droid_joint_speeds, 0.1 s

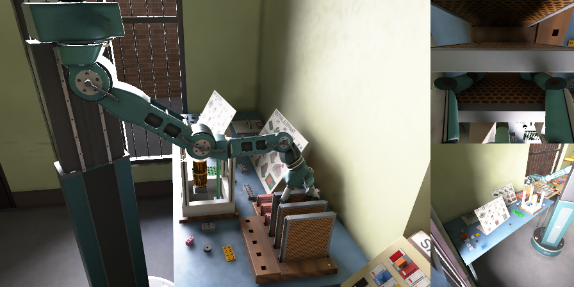R joints -63 47 45 -24 -59 -140, 382 513 913, 0 0 -100, -86 -50 0, 51, tips 0 -47 152, 40 23 153, -6 4 149. Torso joints 747. Base. Camera 871 -209 1565, -71 54 -44, 61 79 -1

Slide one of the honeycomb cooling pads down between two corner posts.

[0.00, 0.01, 0.80, 0.14, -0.75, -0.34, 0.76, 0.000, 0.000, 0.000, 0.000, 0.000, 0.000, 0.000, 0.000, 0.000, 0.000, 0.000, 0.000, 0.00]
